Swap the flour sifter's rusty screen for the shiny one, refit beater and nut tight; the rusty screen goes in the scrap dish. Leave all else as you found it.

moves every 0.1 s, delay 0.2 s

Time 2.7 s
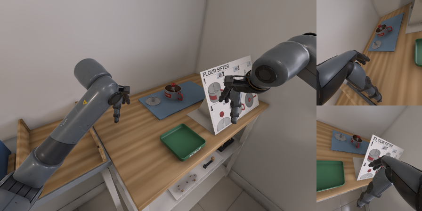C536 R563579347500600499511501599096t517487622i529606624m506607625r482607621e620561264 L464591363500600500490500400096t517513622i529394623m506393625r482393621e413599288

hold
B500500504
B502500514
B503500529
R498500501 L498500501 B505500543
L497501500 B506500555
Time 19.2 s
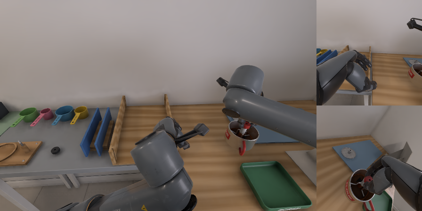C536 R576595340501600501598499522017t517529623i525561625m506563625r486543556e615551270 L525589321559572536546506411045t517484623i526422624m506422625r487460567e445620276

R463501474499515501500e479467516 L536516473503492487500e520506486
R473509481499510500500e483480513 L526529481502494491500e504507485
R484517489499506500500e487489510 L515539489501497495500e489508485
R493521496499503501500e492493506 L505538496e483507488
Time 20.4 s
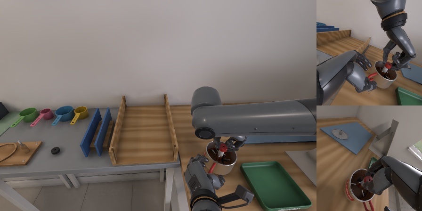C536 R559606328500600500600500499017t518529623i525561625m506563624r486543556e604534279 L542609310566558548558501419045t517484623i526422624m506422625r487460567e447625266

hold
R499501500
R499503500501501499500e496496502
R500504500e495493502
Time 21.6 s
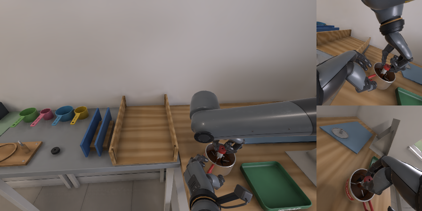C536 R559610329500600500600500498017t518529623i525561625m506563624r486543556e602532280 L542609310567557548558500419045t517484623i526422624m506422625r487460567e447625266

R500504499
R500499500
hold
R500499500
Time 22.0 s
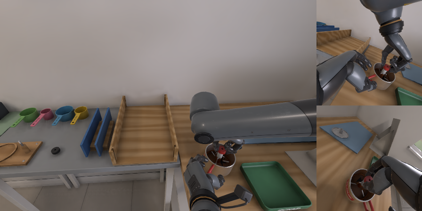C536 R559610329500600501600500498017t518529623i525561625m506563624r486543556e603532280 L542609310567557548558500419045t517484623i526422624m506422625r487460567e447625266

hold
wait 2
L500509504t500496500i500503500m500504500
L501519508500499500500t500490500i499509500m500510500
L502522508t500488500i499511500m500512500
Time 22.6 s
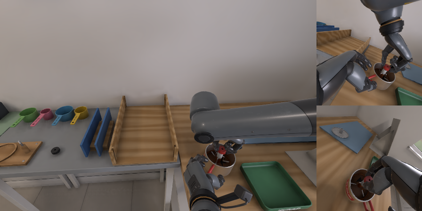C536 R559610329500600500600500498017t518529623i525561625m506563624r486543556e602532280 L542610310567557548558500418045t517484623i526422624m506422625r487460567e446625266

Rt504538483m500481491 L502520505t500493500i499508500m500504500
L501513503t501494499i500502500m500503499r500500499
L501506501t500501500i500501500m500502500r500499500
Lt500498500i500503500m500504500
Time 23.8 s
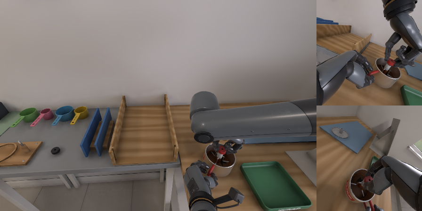C536 R559609329500600500600500498017t517529623i525561625m506563624r486543556e602532280 L543619313566557548559500419009t517465622i525439623m506440623r487460563e444626265

R500499499500497500500 Lt499508502i500497501
R500499499500493500500 Lt500503501
R500499499500490500500 Lt501500500
R500499500500487500500
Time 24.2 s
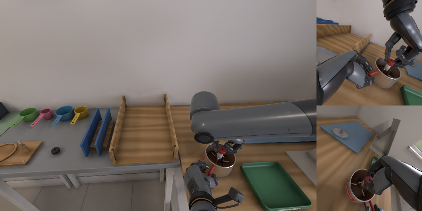C536 R559609328500600500600500503017t517529623i525561625m506563624r486543556e603532279 L543619313566557548559500419020t516472624i525436625m506436624r487460566e444626265

R500499500500482500500 Lt500497499
R500499499500477500500
R500499499500468500500 L499500500t500496499
R500499499500461499500e521498474 Lt500495499
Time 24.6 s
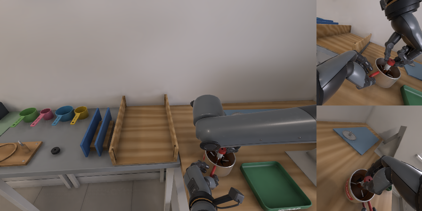C536 R559609328500600500596500528017t520528624i525561625m506561624r486543556e607532275 L544619313567557548559500419021t517473624i525436625m506436624r487460566e444626265

R500499498500466499500
R500499498500474500500t501539482m500483491
R500500500501483500500 Lt500497500
R500499500501489500500 Lt500498500
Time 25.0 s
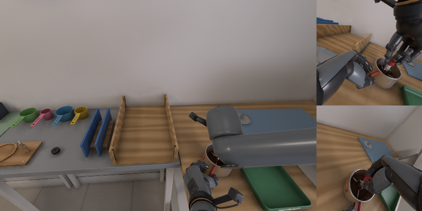C536 R559610328500600500575500566017t518528624i525561625m506562624r486543556e614532266 L543620314566557548559500419017t517470623i525436625m506436624r487460566e444626265

R500499500500490500500 Lt500499500
R500499500500489500500
R500499499500490500500 Lt500501500
R500499499500491500500e501492491 Lt500502500
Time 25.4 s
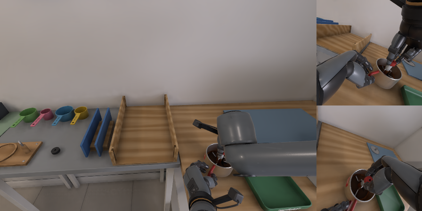C536 R559610328500600500561500579017t516529623i525560625m506563624r486543556e617533261 L543620314566557548559500419016t517468623i525436625m506436624r487460566e444626264

R499500500500491500500e496480493 Le501499504
R499500500500491500500e488465494
R500499500500488500500e482455492
R502499500500482500500e486463486
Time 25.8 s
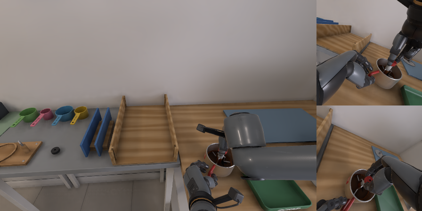C536 R558610328500600500549500587017t515529623i525560625m506563624r486543556e615524258 L543619314566557548559500419017t517470623i525436625m506436624r487460566e444626266

R502499499500477500500t507538482i498479491m500480489
R502499499500473500500e517514476
R502500499500470500500e522526474
R502499500500468500500e520526475
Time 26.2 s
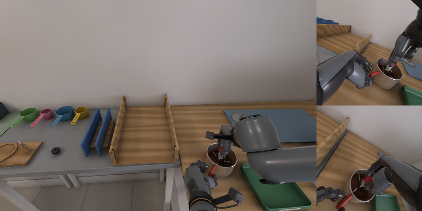C536 R559610328500600500516500599017t515529623i525560625m506563624r486543556e616518250 L543620314567557548559500419018t517470623i525436625m506436624r487460566e444626266

R501499500500467499500e515522479
R501499500500467499500e510516484
R501499500500468500500e506510490
R502500500500469500500
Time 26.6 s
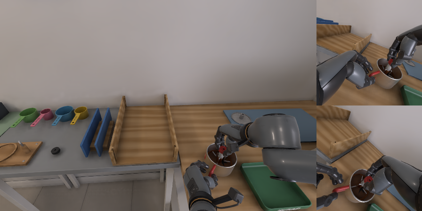C536 R559609328501600500467500594017t516529623i525560625m506563624r486543556e622527242 L543619314566557548559500419018t517471623i525436625m506436624r487460566e444626266

R501500500500469500500t507539482m500480490
R501500500499469499500
R501500500499469499500
R500500500499468500500
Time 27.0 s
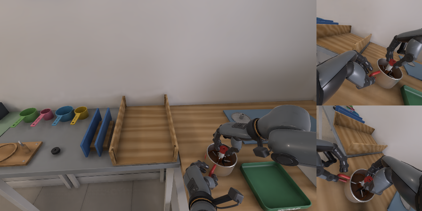C536 R559610328500600500433500574017t516529623i525560625m506563624r486543556e621526243 L543620314566557548559500419018t517470623i525436625m506436624r487460566e444626266

R500500499499466500500
R499499499499464500500
R499499499499461500500
R499499500499458500500
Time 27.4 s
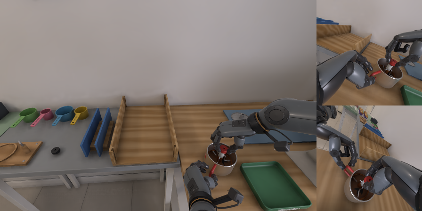C536 R560610328500600501406500534017t517529623i525560625m506563624r486543556e619527251 L543620314566557548559500419018t517470623i525436625m506436624r487460566e444626266

R499500500499455499500e484507537
R499500500499453499500
R499499499499460499500
R499499499499475499500e488503519
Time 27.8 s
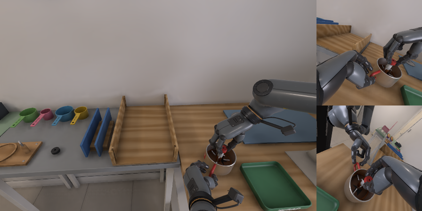C536 R560609328500600501407500463017t517529623i525560625m506563624r486543556e614531266 L543619313566557548559500419018t517471623i525436625m506436624r487460566e444626266

R500499499500488500500
R500499499500496500500 Lt500500501
hold
hold
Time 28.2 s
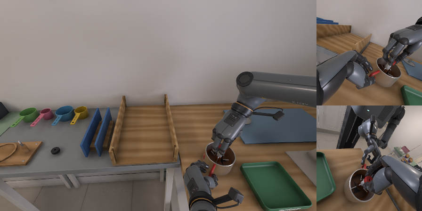C536 R560609328499600500419500442017t517529623i525560625m506563624r486543556e611532271 L543619314566557548559500419018t517471623i525436625m506436624r487460566e444626265

hold
Lt500500499
hold
R500500499
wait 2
R500501500t503521493i499489496m500490495
R500501500500502500500t499500500i500499500m500499500
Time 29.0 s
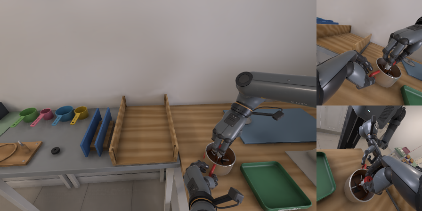C536 R560609328500600500419500442017t517528623i525561625m506563624r486543556e611532271 L543620314566557548559500419019t517471623i525436625m506436624r487460566e444626266

R500501500500504500500t500499500i500501500m500501500
R500501500500509500500t500499500i500502500m500502500
R500501500500525500500t501499500i500502500m500502500e510494482
R500501499500540500500t501498500i500503500m500502500
R500499499500544500500t501494500i501510500m500508500r500499504 Lt500499500
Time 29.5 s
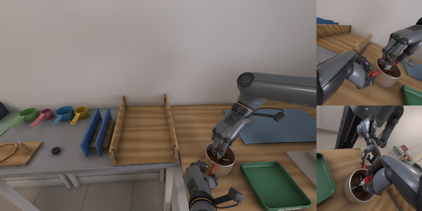C536 R559610328500600500409500459022t516526624i525563625m506566624r486543556e613531267 L543620313567557548559500419019t517471623i525436625m506436624r487460566e444626265

R501499499501541501500t500496500m500509500r500499505e514492467
R500499500501537501500i501506500r500499505
R499499500501533500500m500501500r500499505
R499500500500528500500t500501500i500499500m500497500r500499505
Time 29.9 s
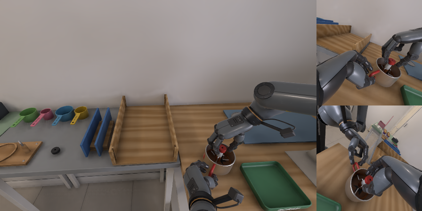C536 R559610328500600500401500513035t517521624i526572625m506573624r487542560e619528254 L543620314566557548559500419018t517471623i525436625m506436624r487460566e444626266

R500500499500524501500r500499504
R500500500501522500500
R500499500501520500500
R499500499500518500500
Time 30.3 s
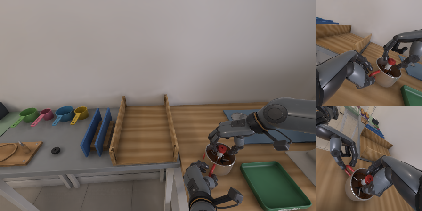C536 R559610328500600499414501551033t517522624i526571625m506572625r487541566e621527246 L543620314566557548559500419018t517471623i525436625m506436624r487460566e444626266

R499500500500518500500
R500500500501518500500
R500500500501518501500
R499500500500518501500
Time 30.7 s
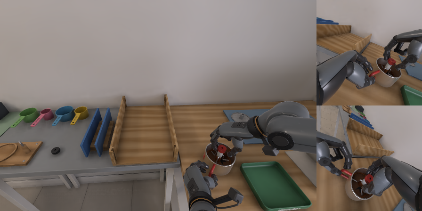C536 R559610328501600500434501575033t517522624i526571625m506572624r487540566e622527242 L543620314566557548559500419018t517471623i525436625m506436624r487460566e444626265

R499500500500518500500
R500500500501517500500
R500500500501517500500
R500500500500514500500
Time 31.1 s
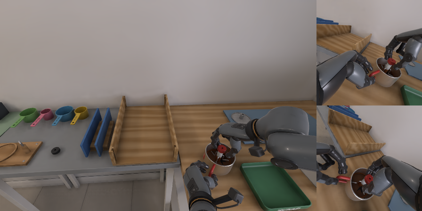C536 R559610328500600500453500588033t517522624i526571625m506572624r487540566e623529241 L543620314566557548559500419018t517470623i525436625m506436624r487460566e444626266

R499500500500510500500
R500500501500505500500
R500500500500502500500
hold
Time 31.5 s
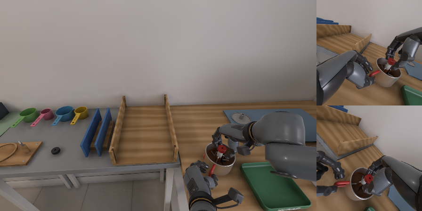C536 R559610328500600500471500596033t517522624i526571625m506572625r487540566e623530242 L543620314566557548559500419018t517471623i525436625m506436624r487460566e444626266

hold
R499498502500499500500t500503500i500496500m500497500
R498497504500498500500t500505500i499494500m500495500
Rt500505500m500495500
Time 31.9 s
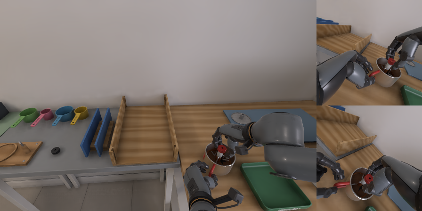C536 R559610328500600500471500596032t517523624i526571625m506571625r487540566e623530242 L543620314566557548559500419018t517470623i525436625m506436624r487460566e444626266

Rt500505500i499494500m500495500
Rt500504500i499494500m500495500
Rt500499500i500496500m500499500
Rt501514496i499492497m500493497r500500499
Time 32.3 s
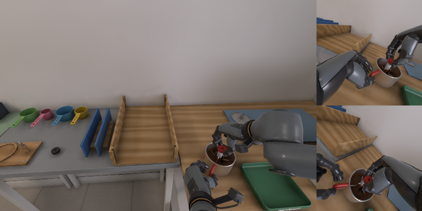C536 R558609329500600500470500595022t517527624i525564625m506566625r487540566e623530242 L543620314566557548559500419018t517470623i525436625m506436624r487460566e444626266

R500500499500499500500t503530489i499486494m500487494r500500497
R500500499500494500500t504533487i499485494m500486494
R501499499500488500500t503528489i499487495m500488494r500500497
R501499500500484500500t503528489i499485495m500486494r500500497
